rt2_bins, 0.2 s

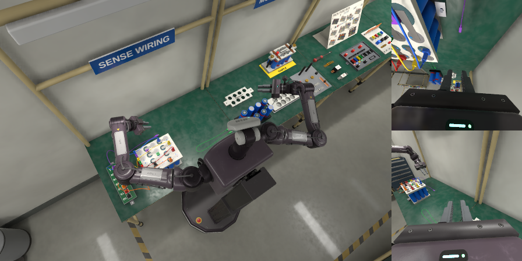R 347 -468 374, 66 67 -34, 71 -70 0, 18. L 550 223 228, -1 -69 -72, 100 -1 0, 22. Base. Camera -107 397 1560, 32 -28 -91, -54 -84 7

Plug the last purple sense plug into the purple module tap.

0 128 128 128 128 128 128 213 128 128 128 128 128 128 204 128 110 124
